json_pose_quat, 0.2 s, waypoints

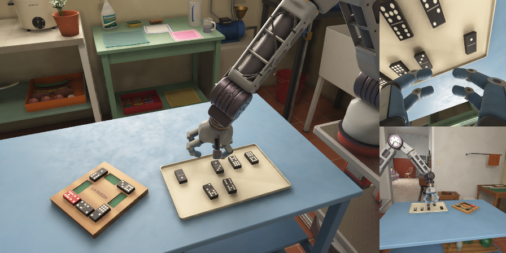R 835 -79 65, 8 -37 -93, 94 -27 19, 34, tips 18 -25 131, 18 25 131, -18 25 131, -18 -25 131. Base. Camera 1101 560 644, -26 -78 -57, -95 32 -1
{"arm": {"position": [0.835, -0.079, 0.065], "rotation": [0.176, 0.792, 0.579, -0.078], "gripper": 0.034, "thumb": [0.018, -0.025, 0.131], "index": [0.018, 0.025, 0.131], "middle": [-0.018, 0.025, 0.131], "ring": [-0.018, -0.025, 0.131]}, "base": [0.000, 0.000, 0.000]}

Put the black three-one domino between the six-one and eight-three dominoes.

{"arm": {"position": [0.811, -0.078, 0.051], "rotation": [0.152, 0.714, 0.672, -0.126], "middle": [-0.018, 0.024, 0.130]}}
